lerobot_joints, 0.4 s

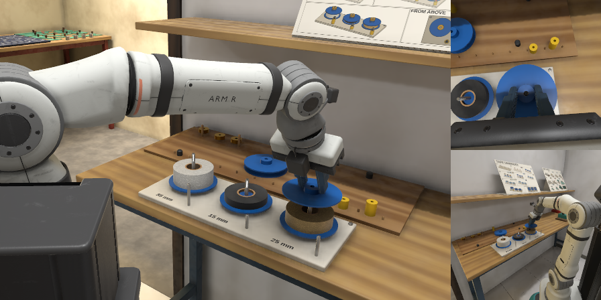R joints 67 -15 112 16 57 -33, 264 -352 98, 38 -32 -87, -64 -77 0, 29. Torso joints 121. Base. Camera -397 -123 438, 92 -9 -38, -9 -100 3
{"j1.pos": 67.1, "j2.pos": -15.0, "j3.pos": 112.0, "j4.pos": 15.9, "j5.pos": 57.0, "j6.pos": -32.8, "grip.pos": 26, "t1.pos": 120.8, "forward.pos": 0.0, "left.pos": 0.0, "turn_left.pos": 0.0}

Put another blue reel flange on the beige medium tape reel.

{"j1.pos": 67.1, "j2.pos": -14.9, "j3.pos": 112.3, "j4.pos": 15.9, "j5.pos": 56.7, "j6.pos": -32.8, "grip.pos": 16, "t1.pos": 120.8, "forward.pos": 0.3, "left.pos": 0.0, "turn_left.pos": 0.0}
